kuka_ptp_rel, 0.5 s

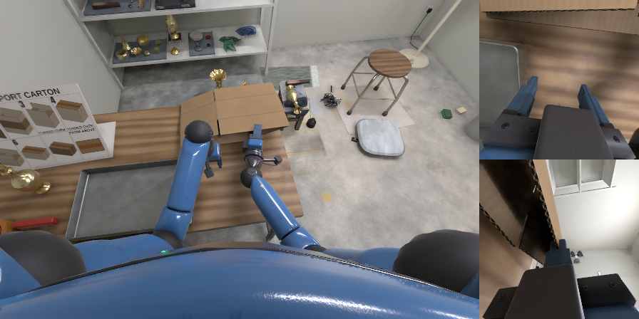R joints -30 0 85 -86 -38 -2, 604 -72 110, 98 -15 -11, 12 2 99, 3. L joints -15 6 107 -1 -110 19, 463 114 76, 6 0 -100, 7 -100 0, 72. Torso joints 729. Base. Head 0 62. Camera 95 0 806, 47 0 -88, 0 -100 0

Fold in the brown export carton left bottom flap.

R: PTP_REL {A1 1.94, A2 6.99, A3 18.73, A4 41.78, A5 -21.19, A6 -50.09}
R: GRIP(0.1)
L: PTP_REL {A1 4.75, A2 -2.81, A3 15.05, A4 -2.41, A5 0.52, A6 -14.27}
L: GRIP(76.0)
